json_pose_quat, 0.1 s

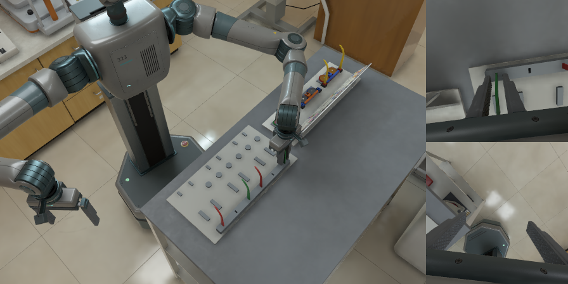R 503 -469 266, 0 1 -100, -64 -77 0, 128. L 640 272 49, 2 1 -100, 16 -99 0, 24. Base. Camera 1179 -359 1316, -50 30 -81, 59 80 -7
{"right": {"position": [0.503, -0.469, 0.266], "rotation": [0.002, -0.940, 0.342, 0.001], "gripper": 0.128}, "left": {"position": [0.640, 0.272, 0.049], "rotation": [0.003, -0.997, -0.080, -0.012], "gripper": 0.024}, "base": [0.000, 0.000, 0.000]}

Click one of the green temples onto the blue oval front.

{"left": {"position": [0.652, 0.274, 0.047], "rotation": [0.003, -0.997, -0.080, -0.015]}}
